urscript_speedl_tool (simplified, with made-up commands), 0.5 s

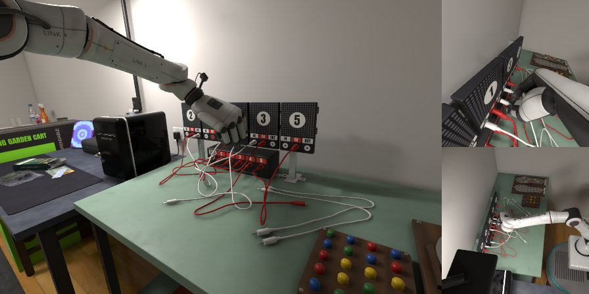R 42 191 691, 24 91 35, 81 0 -59, 0, tips 29 55 177, 30 77 177, 9 62 104, -14 58 93, -30 56 83. Base. Camera 1097, -2 28 96, 100 6 0

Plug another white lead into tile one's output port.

speedl(in_tool([0.000, 0.000, 0.000, 0.00, 0.00, 0.00]), a=5)
rq_move(255)
set_thumb([0.004, 0.030, -0.020])
set_index([-0.001, -0.003, -0.002])
set_middle([0.000, 0.000, 0.000])
set_ring([0.000, 0.000, 0.000])
set_little([0.000, 0.000, 0.000])
set_base([0.000, 0.000, 0.000])
